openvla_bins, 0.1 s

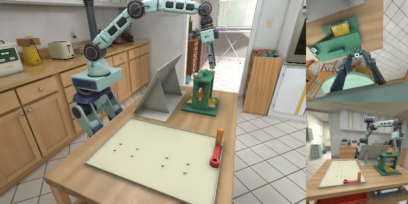R 334 -216 985, 26 91 33, 42 -41 81, 41. Base. Camera 487, -3 -90 -44

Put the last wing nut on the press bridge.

128 129 129 128 128 128 59 128 128 128
